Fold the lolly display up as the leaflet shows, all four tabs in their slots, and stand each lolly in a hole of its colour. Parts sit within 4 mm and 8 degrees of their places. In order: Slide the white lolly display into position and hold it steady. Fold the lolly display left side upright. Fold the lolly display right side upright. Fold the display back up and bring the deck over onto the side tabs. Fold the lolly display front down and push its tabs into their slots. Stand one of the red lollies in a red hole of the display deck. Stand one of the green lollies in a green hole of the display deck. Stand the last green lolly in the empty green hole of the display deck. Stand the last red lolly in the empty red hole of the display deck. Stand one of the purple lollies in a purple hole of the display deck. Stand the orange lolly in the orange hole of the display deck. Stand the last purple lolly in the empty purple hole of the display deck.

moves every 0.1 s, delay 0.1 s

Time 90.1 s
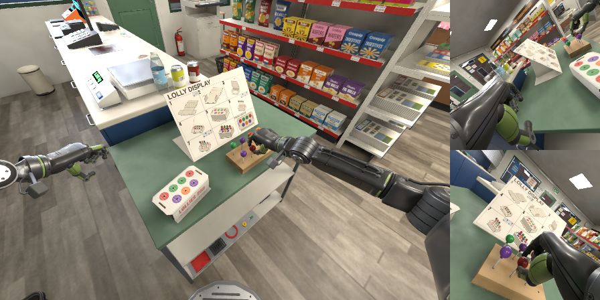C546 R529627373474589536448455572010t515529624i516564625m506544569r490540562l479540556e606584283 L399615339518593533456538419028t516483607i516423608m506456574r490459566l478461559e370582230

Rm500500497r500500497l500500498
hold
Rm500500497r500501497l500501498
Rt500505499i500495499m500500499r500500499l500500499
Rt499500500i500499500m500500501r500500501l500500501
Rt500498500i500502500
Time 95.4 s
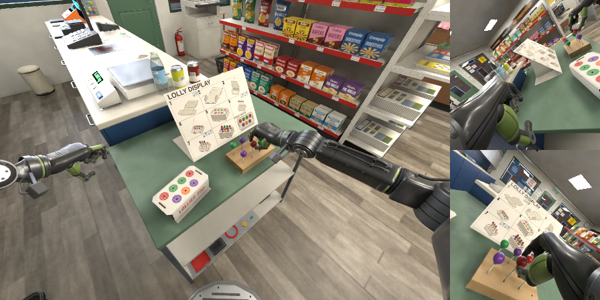C546 R529619373473589537448455572011t515529624i516564625m507545563r490542556l478542551e607581283 L399615339518593533456538419028t516483607i516423608m506456574r490459566l478461559e370582230

R492449495500498500500
R477460489500496500500e495481511
R462475485500495500500
R452491481500493500500
R448502479500492500500
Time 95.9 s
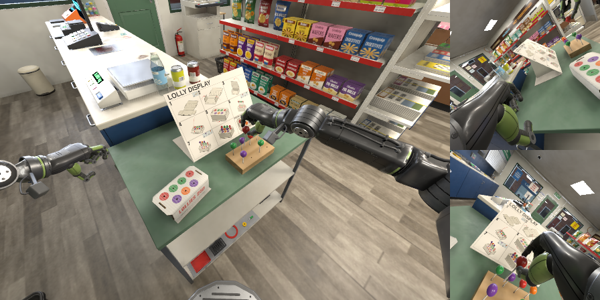C546 R517599368471589535443455569011t515529624i516564625m507545563r490542556l478542551e606572288 L399615339518593533456538419028t516483607i516423608m506456574r490459566l478461559e370583230

R448504478500492500500
R447504478500493500500
R448503479500493501500e468508517
R448503478500492501500
R447504478500492500500
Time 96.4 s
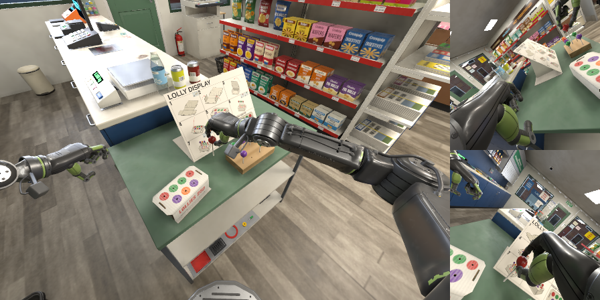C546 R487602357467589530434455560011t515529624i516564625m507545563r490542556l478542551e591577297 L399615339518593533456538419028t516483607i516423608m506456574r490459566l478461559e370582230

R452510481500493500500
R461521484500494500500
R475524488501496501500
R490517494
R499507498
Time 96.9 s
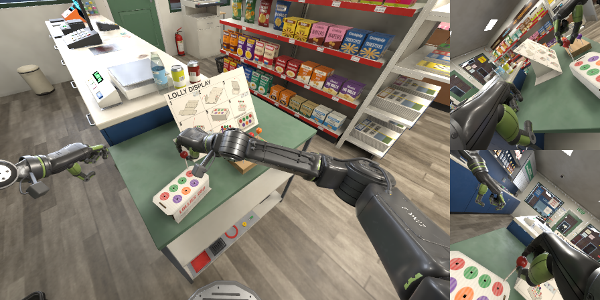C546 R466611349464589526428455553011t515529624i516564625m507545563r490542556l478542551e575584301 L399615339518593533456538419028t516483607i516423608m506456574r490459566l478461559e371582230

R501501499500500500500t502510497r500501499
hold
hold
hold
hold
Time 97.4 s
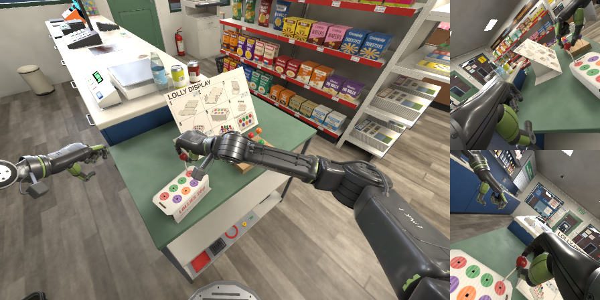C546 R466612349464589526428455553011t516529624i516564625m507545563r490543556l478542551e574586301 L399615339518593533456538419028t516483607i516423608m506456574r490459566l478461559e371582230

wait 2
R504500496498500500500
R507500493496500499500
R506500495
R503499497
hold
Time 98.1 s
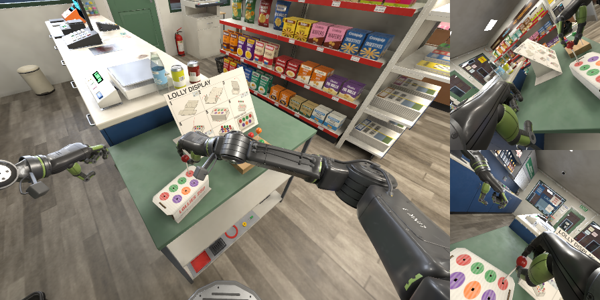C546 R468612347464591523427458554011t516529624i516564625m507545563r490543556l478542551e576585301 L399615339518593533456538419028t516483607i516423608m506456574r490459566l478461559e370582230

hold
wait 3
R501499500
R503500502
R503501502
R502501502
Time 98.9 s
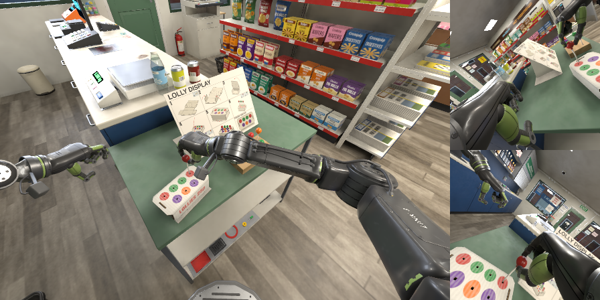C546 R468613348465591523427458554011t516529624i516564625m507545563r490543556l478542551e576585301 L399615339518593533456538419028t516483607i516423608m506456574r490459566l478461559e371582230

R500501501
R500502501
R500502501
R500502501
R500501500
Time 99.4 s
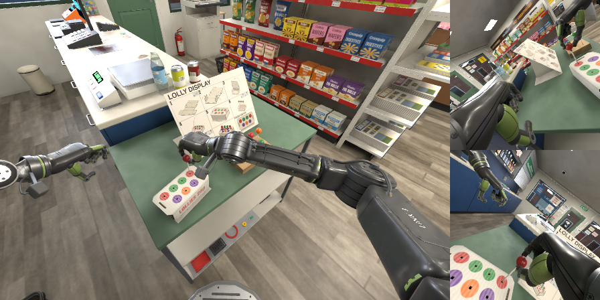C546 R468614349465591523427458554011t516529624i516564625m507545563r490543556l478542551e575585301 L399615339518593533456538419028t516483607i516423608m506456574r490459566l478461559e371582230

R501501500
R501502500
R501503499e499499501
R501499499t500509498e499500500
hold
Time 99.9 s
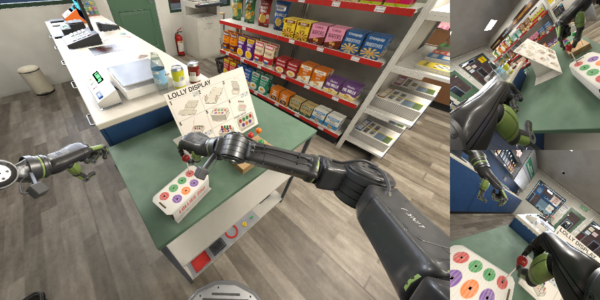C546 R468615349464590523427457554010t517530623i516565625m507545563r490543556l478542551e575585301 L399615339518593533456538419028t516483607i516423608m506456574r490459566l478461559e370582230

hold
hold
R501499499
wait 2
R501497500
R501495499
R499494497
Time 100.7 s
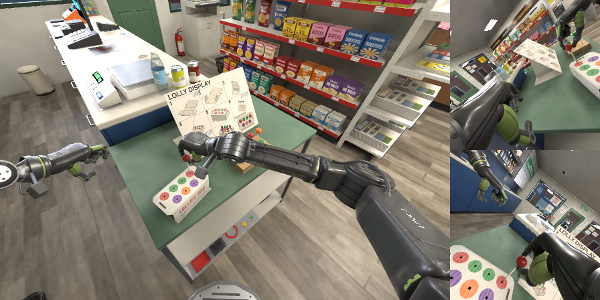C546 R468615350465591523427458554011t516529624i516565625m507545563r490543556l478542551e575585301 L399615339518593533456538419028t516483607i516423608m506456574r490459566l478461559e371582230

R498494495
R498496496
hold
hold
hold
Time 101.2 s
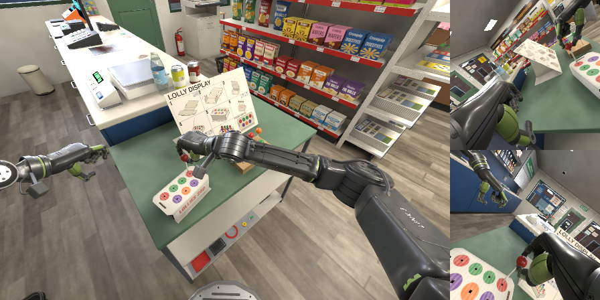C546 R467613349465591523427458554011t516529624i516565625m507545563r490543556l478542551e574585301 L399615339518593533456538419028t516483607i516423608m506456574r490459566l478461559e371582230

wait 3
R502499498499500500500
R504499498
R506499498499500500500
R505500498499500501500
R503501499
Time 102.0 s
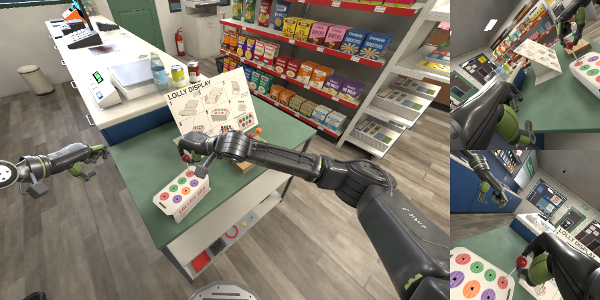C546 R468613348464591522428458555011t516529624i516565625m507545563r490543556l478542551e576585301 L399615339518593533456538419028t516483607i516423608m506456574r490459566l478461559e371582230

R501502500499500500500
R500502501
R499502501
R500502501
R500501501
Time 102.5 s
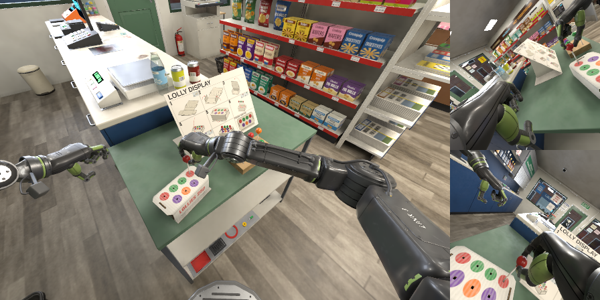C546 R468615349464591521428459555011t516529624i516565625m507545563r490543556l478542551e575585301 L399615339518593533456538419028t516483607i516423608m506456574r490459566l478461559e371582230

R501502501
R501503500
R501499499
hold
R500499500
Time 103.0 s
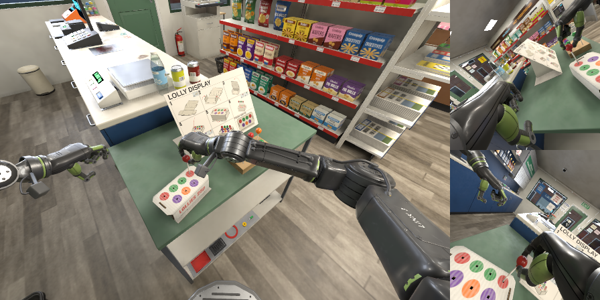C546 R468615349464591521427459555010t516529624i516565625m507545563r490543556l478542551e575585301 L399615339518593533456538419028t516483607i516423608m506456574r490459566l478461559e370582230

hold
hold
hold
R501497499
R501495499
R499494497
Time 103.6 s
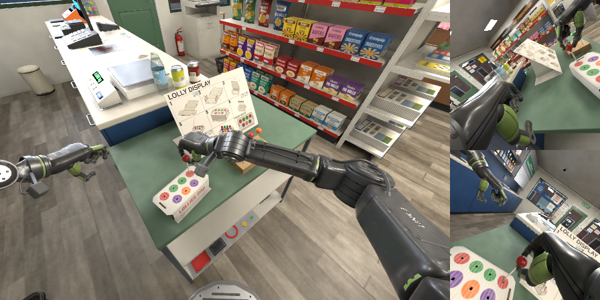C546 R468615349464591521427459555011t516529624i516565625m507545563r490543556l478542551e575585301 L399615339518593533456538419028t516483607i516423608m506456574r490459566l478461559e371582230

R498495495
R498496496
hold
hold
hold
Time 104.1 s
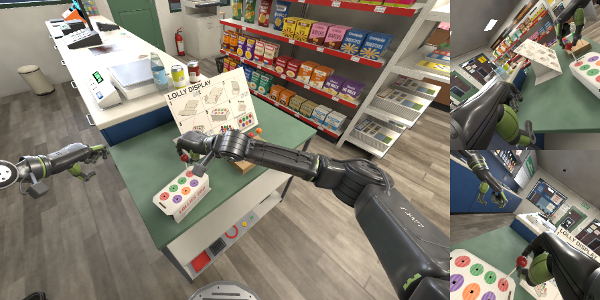C546 R467613348464591521428459555011t516529624i516565625m507545563r490543556l478542551e574585301 L399615339518593533456538419028t516483607i516423608m506456574r490459566l478461559e371582230

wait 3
R502499499
R505500499
R506500499
R505501500
R502502500t499510498i501489497
R500502501
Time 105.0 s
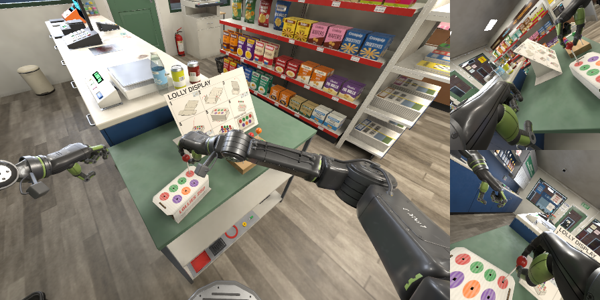C546 R468614348464591521428459555011t516529624i516565625m507545563r490543556l478542551e576585301 L399615339518593533456538419028t516483607i516423608m506456574r490459566l478461559e371582230

R500501501
R500501501
R500502501
R500502500
R501499499
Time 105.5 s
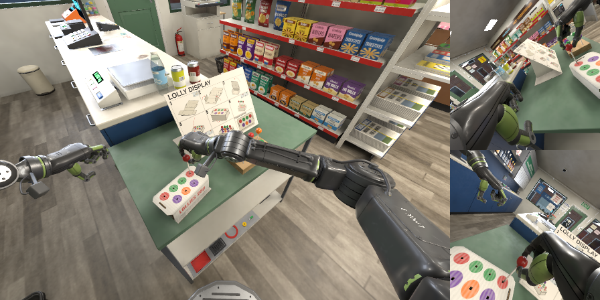C546 R468615350464591521428459555010t515529624i515565625m507545563r490543556l478542551e575585301 L399615339518593533456538419028t516483607i516423608m506456574r490459566l478461559e371582230

R501499500
hold
hold
hold
hold
R501500500
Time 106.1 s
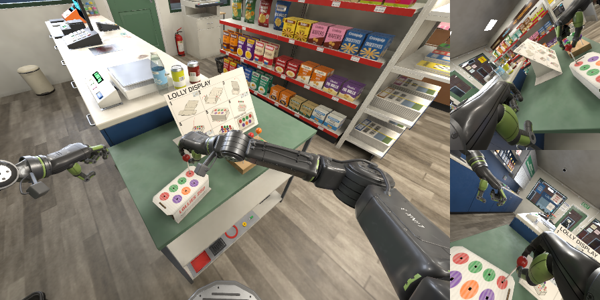C546 R468615350464591521427459555010t515529624i516565625m507545563r490543556l478542551e575585301 L399615339518593533456538419028t516483607i516423608m506456574r490459566l478461559e371582230

R501498500t502510497
R500495499
R499494496
R497494494
hold
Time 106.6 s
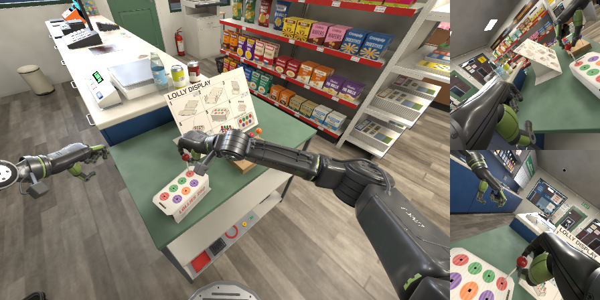C546 R467614349464591521427459555011t516529624i516564625m507545563r490543556l478542551e575585301 L399615339518593533456538419028t516483607i516423608m506456574r490459566l478461559e371582230

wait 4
R501498499
hold
hold
hold
R502499499
R504499498
R506500496
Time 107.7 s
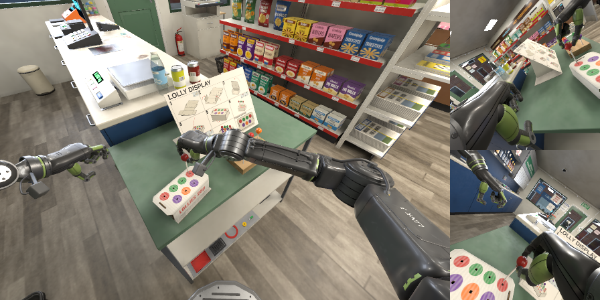C546 R467613349464591521428459555011t516529624i516564625m507545563r490543556l478542551e574585301 L399615339518593533456538419028t516483607i516423608m506456574r490459566l478461559e371582230

R506500497
R504500499
R501501500
R500502501
R499502501
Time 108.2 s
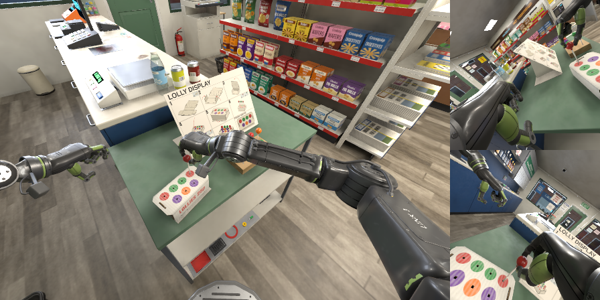C546 R469614348464591521428459555011t516529624i516564625m507545563r490543556l478542551e576585300 L399615339518593533456538419028t516483607i516423608m506456574r490459566l478461559e370582230

R500501501
R500501500
R500501500
R501502500
R502502499
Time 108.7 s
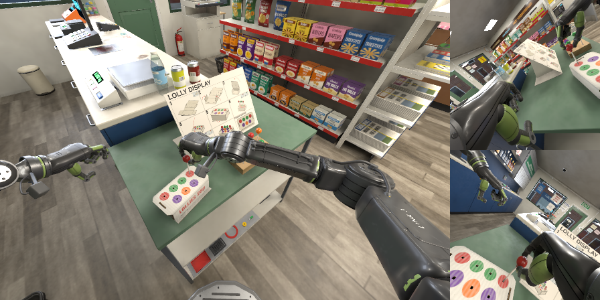C546 R468615349464591521427459555011t516529624i516564625m507545563r490543556l478542551e575586300 L399615339518593533456538419028t516483607i516423608m506456574r490459566l478461559e371582230

R502502498
R501501498
hold
hold
R501506499
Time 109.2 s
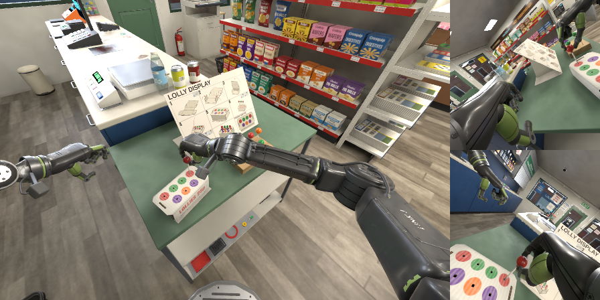C546 R468616349464591521427459555011t516529624i516564625m507545563r490543556l478542551e575587300 L399615339518593533456538419028t516483607i516423608m506456574r490459566l478461559e371582230

R501513498
R501517498
R501518499
R501516499
R501512499
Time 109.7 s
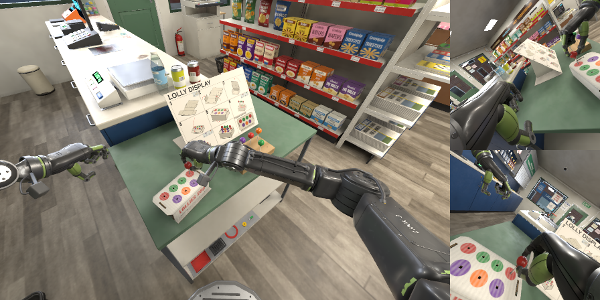C546 R468625349464591521427459555011t516529624i516564625m507545563r490543556l478542551e575591298 L399615339518593533456538419028t516483607i516423608m506456574r490459566l478461559e371582230

R501508498
R501505499
hold
hold
hold
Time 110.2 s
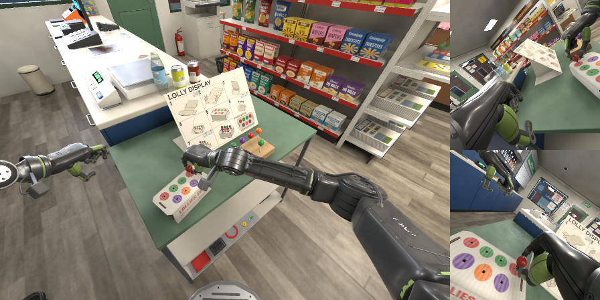C546 R468629349464591521427459555011t516529624i516564625m507545563r490543556l478542551e574593297 L399615339518593533456538419028t516483607i516423608m506456574r490459566l478461559e371582230

R500500499
hold
R501500499
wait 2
Rt500505499i501495499
Rt500499500i500499500
Rt500498500i500502500
Rt500496500i500504500
Rt500496500i500504500
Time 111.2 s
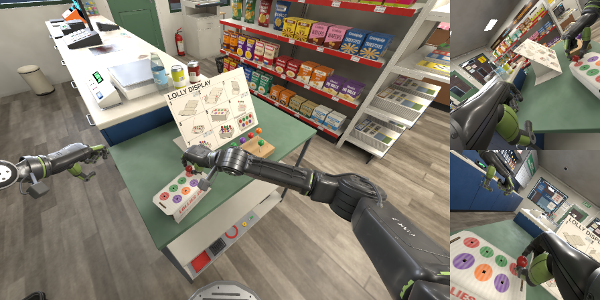C546 R468629349464591521427459555013t516528624i515566626m507545563r490543556l478542551e574593297 L399615339518593533456538419028t516483607i516423608m506456574r490459566l478461559e371582230

Rm500500501r500500501
Rt500498500i500502500m500499505r500497503l500498504
Rm500500506r500498506l500499503
R502494498t500498501m500500506r500499504l501498506
R506488496m499500506r500500506
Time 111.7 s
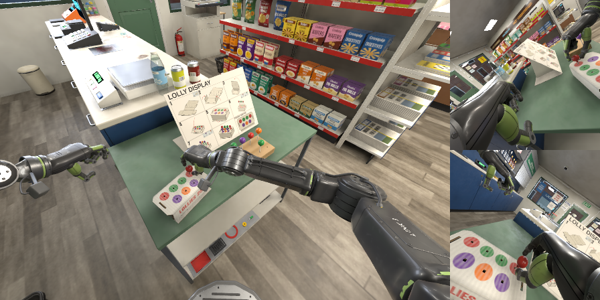C546 R468629349464591521427459555018t515524624i515570626m507544568r490540560l478540554e574593297 L399615339518593533456538419028t516483607i516423608m506456574r490459566l478461559e371582230

R508481495t500499500m499499505l501499504
R507475495m500500502r500500504l500500502
R516475501501502500500m500500502e514485503
R533479511501505500500l500500501
R548487518501506500500
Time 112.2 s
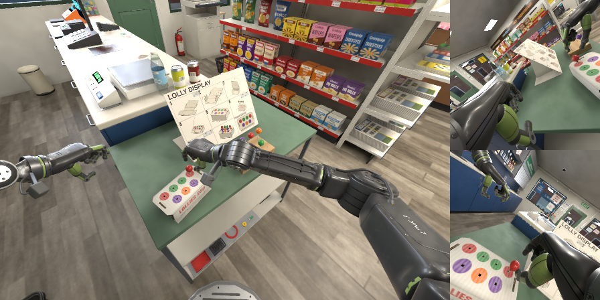C546 R473619348465591522428459556020t515523624i516571626m506544573r490540565l479539559e579589298 L399615339518593533456538419028t516483607i516423608m506456574r490459566l478461559e371582230

R555493522501507500500
R556496523502508500500
R556498523502508500500
R556498523501508500500
R556497524501508500500e526485486
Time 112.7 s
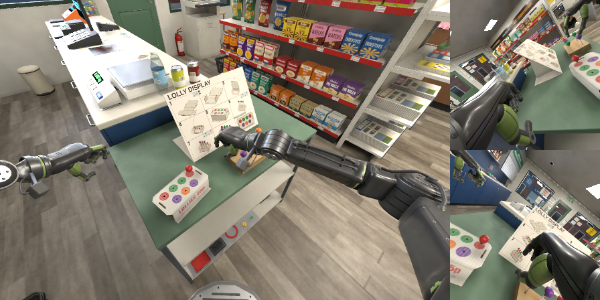C546 R501615360468590529437457564020t515522624i516571626m506543574r490541566l479539560e597583291 L399615339518593533456538419028t516483607i516423608m506456574r490459566l478461559e370582230

R556498523502508500500e524483487
R556499523502508500500e521485487
R555501523501508500500e517488488
R553505522501507500500
R539506515501505500500
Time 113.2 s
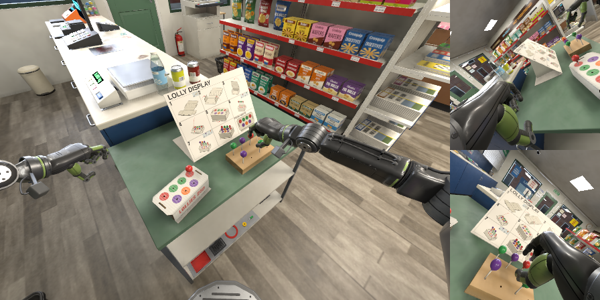C546 R534615374473589536448455573020t515522624i516571626m506543574r490541566l479539560e611574283 L399615339518593533456538419028t516483607i516423608m506456574r490459566l478461559e370583230

R519503507501503500500
hold
R500499499
hold
hold
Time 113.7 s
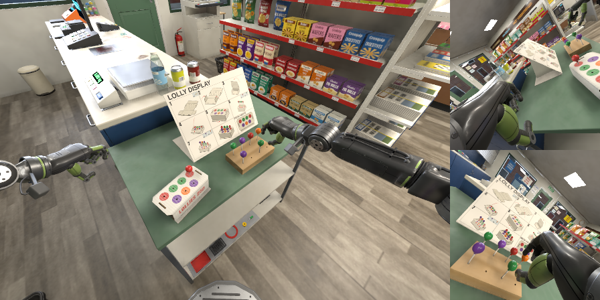C546 R542617377475589538451454574020t515522624i516571626m506543574r490541566l479539560e612574282 L399615339518593533456538419028t516483607i516423608m506456574r490459566l478461559e370583230

R498508503t500497500i500503500
R495517507
R494520508t500498500
R495517507
R497512504
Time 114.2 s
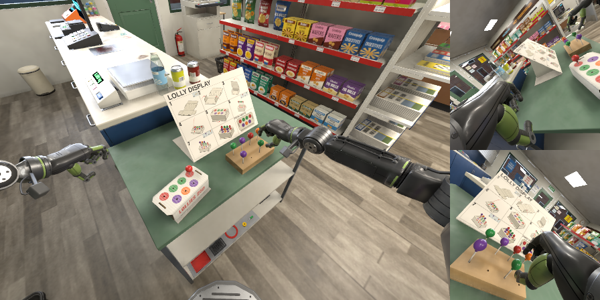C546 R540623380475589538451454574024t515520624i516574626m506543574r490541566l479539560e608577284 L399615339518593533456538419028t516483607i516423608m506456574r490459566l478461559e370583230

R498508502500500500500
R500504501
R500501500
R501500500
hold
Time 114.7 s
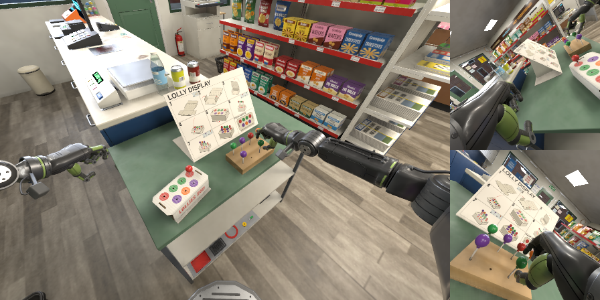C546 R539627382475589538450455574024t515520624i516574626m506543574r490541566l479539560e606578286 L399615339518593533456538419028t516483607i516423608m506456574r490459566l478461559e370583230

hold
hold
Rt500512500i500488500
hold
Rt500508500i500491499
Rt500503499i500496498m500500499l500500499
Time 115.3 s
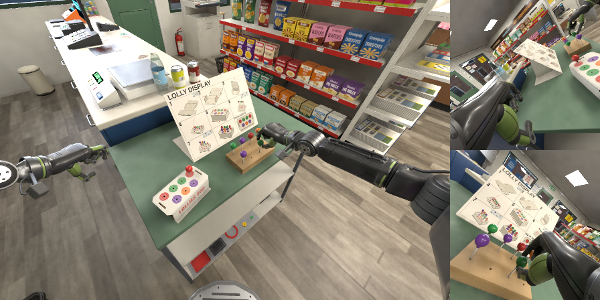C546 R539628382475589538450455574012t515528625i515565626m506543574r490541566l479539560e606578286 L399615339518593533456538419028t516483607i516423608m506456574r490459566l478461559e370583230

Rt501507498i501492497m500500497r500500497l500500498
Rt501511497i501490497l501500497
R500496499m500500497
R500491499t501511497m500500497r500500497l501501497
R501483499m500500497
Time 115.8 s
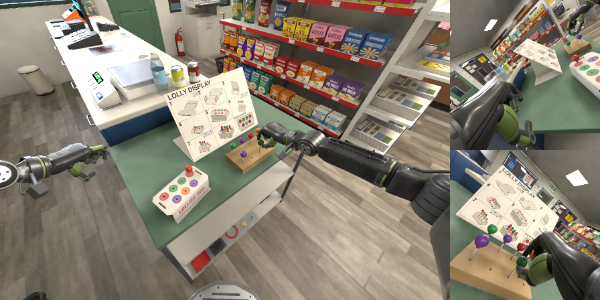C546 R539627382475589538450455574011t515528624i515564625m506544571r490540563l479539557e606578286 L399615339518593533456538419028t516483607i516423608m506456574r490459566l478461559e370583230

R501474499m500500497r500500497l500500498
R500462499m500500497r500500497l500500498
R501451499
R493448494500499500500m500500497r499501497l500501498
R479456486500497500500
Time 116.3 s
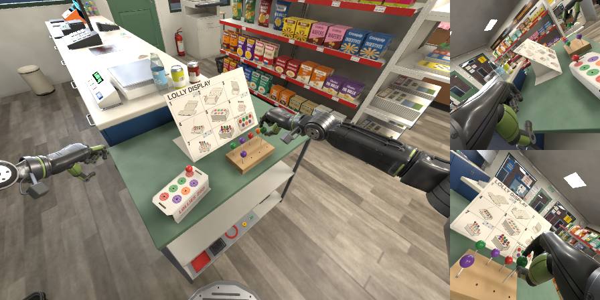C546 R539608382475589538451454574010t515529624i515564625m506544566r491540559l479540553e608571286 L399615339518593533456538419028t516483607i516423608m506456574r490459566l478461559e370583230

R466471480500495500500e496491506
R456487475500494500500m500501498r500501499l500501499e491498509
R450496472500493500500
R450499472500493500500
R451499472500493500500r500501499
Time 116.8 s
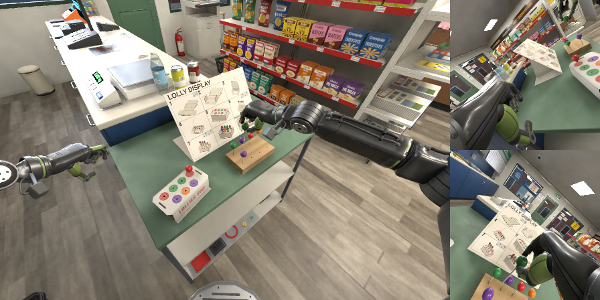C546 R516598370471589535443455569011t515529624i515564625m506545563r490542557l478541552e605568289 L399615339518593533456538419028t516483607i516423608m506456574r490459566l478461559e370583230

R452499471500493501500
R452498472500494501500
R451499472500494500500e473508515
R451499472500493500500e471506515
R451498471500493500500e467505515
